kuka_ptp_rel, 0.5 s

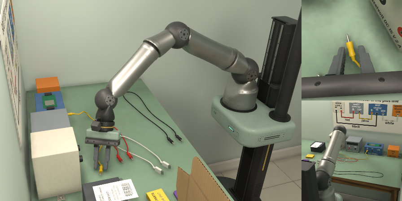R joints 2 56 24 71 2 40 -56, 716 214 18, 19 39 -90, 90 -44 0, 23. Torso joints 473. Base. Camera 874 1077 743, -31 -82 -48, -94 33 4

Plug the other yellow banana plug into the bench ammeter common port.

PTP_REL {A1 -0.06, A2 0.25, A3 -0.02, A4 -0.17, A5 -0.04, A6 -0.07, A7 -0.01}
GRIP(0.1)
